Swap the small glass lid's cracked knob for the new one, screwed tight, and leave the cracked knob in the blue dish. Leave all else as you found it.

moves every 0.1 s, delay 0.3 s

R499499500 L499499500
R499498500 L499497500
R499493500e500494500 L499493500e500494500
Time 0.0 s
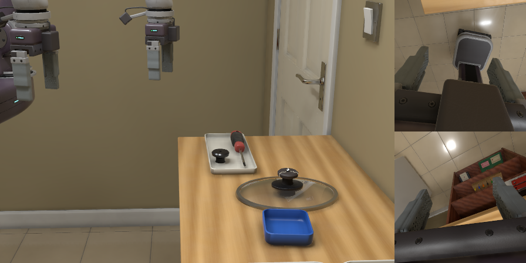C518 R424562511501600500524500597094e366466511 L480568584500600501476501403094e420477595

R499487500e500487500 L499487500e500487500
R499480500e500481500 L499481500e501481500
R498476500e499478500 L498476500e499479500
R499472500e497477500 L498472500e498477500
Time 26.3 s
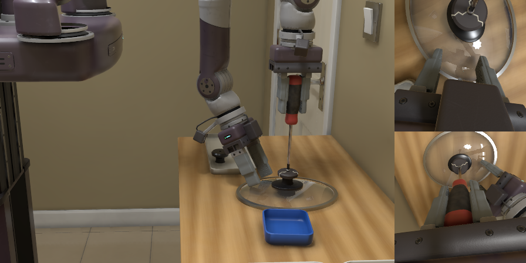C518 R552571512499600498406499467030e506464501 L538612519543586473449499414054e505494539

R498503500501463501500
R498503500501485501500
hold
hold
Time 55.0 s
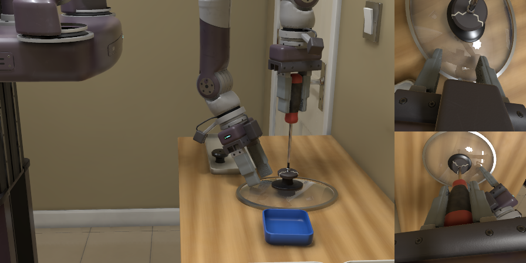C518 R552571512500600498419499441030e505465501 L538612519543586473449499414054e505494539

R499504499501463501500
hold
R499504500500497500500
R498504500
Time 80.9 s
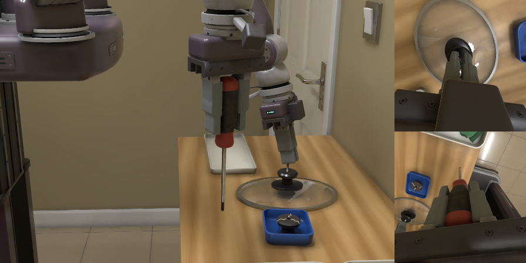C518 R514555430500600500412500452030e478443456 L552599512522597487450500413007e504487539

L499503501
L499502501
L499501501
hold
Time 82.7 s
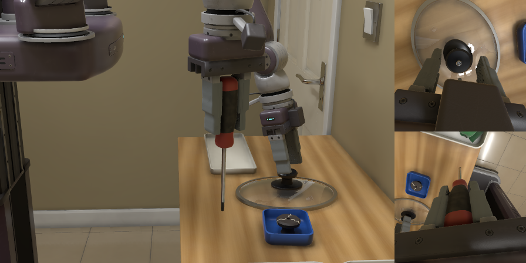C518 R514555430500600500412500452030e478443456 L552602512522597487450500413056e504490539

R509499526500491500500e503499504 L465510521492500485500e490501505
R517499542499486500500e511498520 L471513519493500487500
R523500554499482500500e514499527 L485518511496499492500
R527501560500479499500e515501530 L495517505
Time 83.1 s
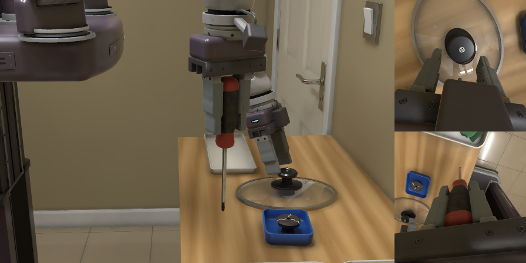C518 R515555432500600500414500449030e479443459 L543604517535592480450500413056e501487541

R528502560501478499500e515503529 L499509501
R527501560501478499500e516504530
R526500561501479499500e516506531
R526500562501480499500e516508531
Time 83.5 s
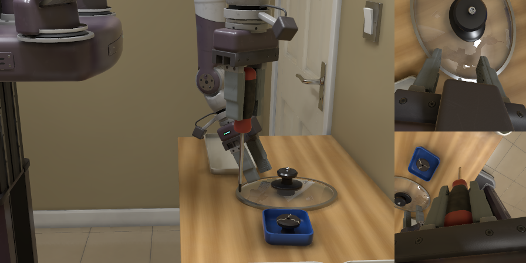C518 R525556454500600498430499428030e485443471 L537611521544587476451500413056e501493541

R527500562500481500500e516511531
R527501562500482500500e517513531
R528501561501483499500e516515531
R526503559501485499500e516517530
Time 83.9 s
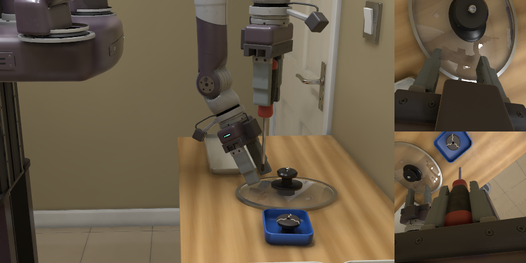C518 R536556480500600498455498411030e492447484 L537611520544587476451500413056e501493541

R523508554501487499500e517521528
R517515540501491499500e516522522
R509522521501495499500e513521513
R502519507e509515505
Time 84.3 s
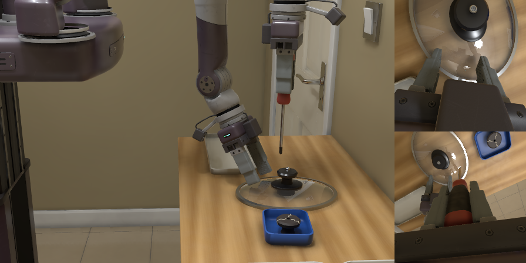C518 R548558504501600498476498403030e499454497 L537611520543587476451500413056e501493541

R499509501
hold
hold
hold
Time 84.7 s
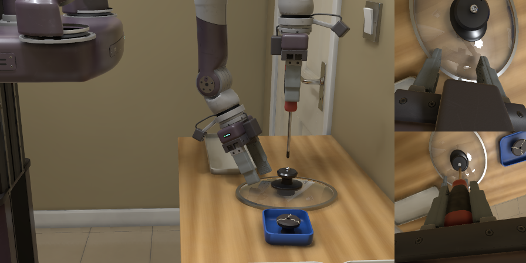C518 R552566513501600499483499401030e502460500 L537611521543587476451500413056e501493541

L500500501
L500503500
L499506500
R499499500 L498507500
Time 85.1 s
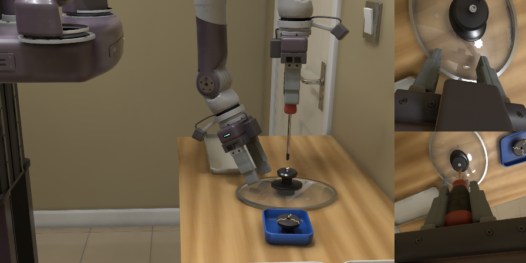C518 R551566512501600499483499401030e502460500 L537611520543587476451500413056e501493541

L498508501
hold
L498508501
hold
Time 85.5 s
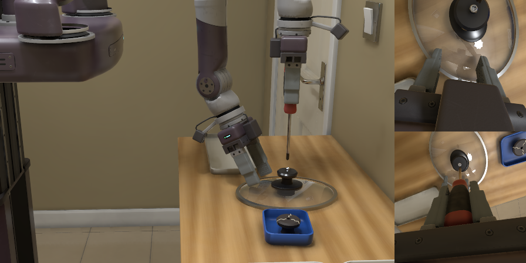C518 R551565513502600499483499401030e503460500 L538612520544586475451499413055e501495541

L498508501
hold
hold
R500503500 L498509501
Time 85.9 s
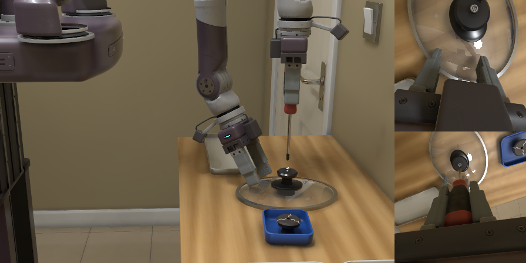C518 R551566513502600499483499401030e503460500 L538612520544586474451499413056e501495541

R500506500
R500508500
R500507500500501500500
R500504500
hold
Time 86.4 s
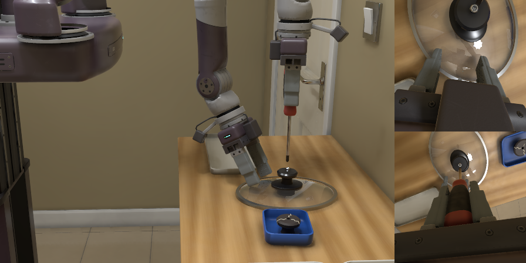C518 R551567513502600499483499401030e504461501 L538612520544586474451498413056e501495541

hold
hold
hold
R500499499
hold
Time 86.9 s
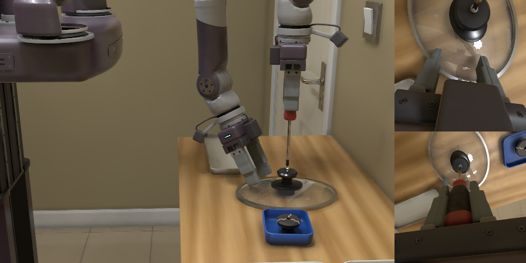C518 R552569513502600499482499402030e504462501 L538612520543586474451498413056e501495541

hold
R500499499
hold
hold
R501500499
hold
hold
R500499499
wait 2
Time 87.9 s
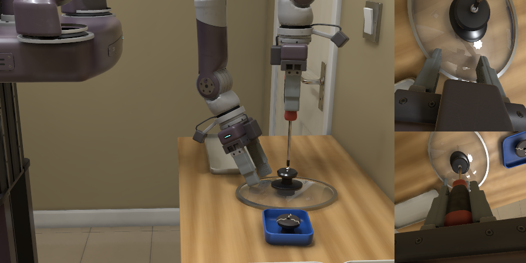C518 R552569512502600499482499402030e504462501 L538612520543586474451498413056e501495541

R500504500500501500500
R500508500500506500500
R500506499499526500500
R500503499499546499500
R500503499499558499500
R500503499500562500500
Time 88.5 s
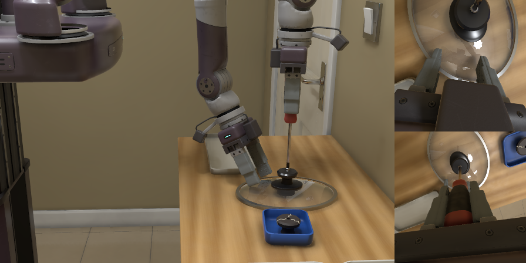C518 R552571513501600498467499406030e505464501 L538612520544586474451498413056e501495541

R500503499500563500500
R499503499500562500500
R499503499500561500500
R499503499500563500500
